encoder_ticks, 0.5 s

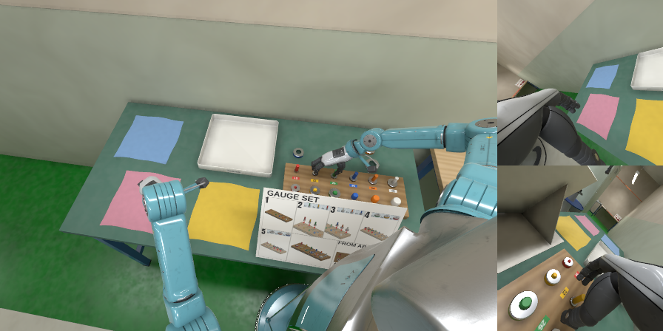R joints -19 75 -17 97 103 -26 -52, 323 -427 949, 0 0 -100, 79 61 0, 61, tips 15 9 124, 21 85 126, 4 85 125. L joints 50 1 -29 91 7 -101 29, 559 83 1191, 0 0 -100, -100 0 0, 96, tips 15 12 123, 21 -106 124, 4 -106 125. Torso joints 498. Base. Camera 201 138 1834, 35 -38 -86, -75 -66 -2
1835,2902,1854,3151,3223,1757,1451,61,15,9,124,21,85,126,4,85,125,2622,2060,1720,3079,2125,902,2382,96,15,12,123,21,-106,124,4,-106,125,498,0,0,2048

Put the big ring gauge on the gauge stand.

2052,2816,1760,3060,2914,1719,1871,62,15,9,124,21,86,126,4,85,125,2622,2060,1721,3079,2125,902,2382,96,15,12,123,21,-106,124,4,-106,125,498,0,0,2048
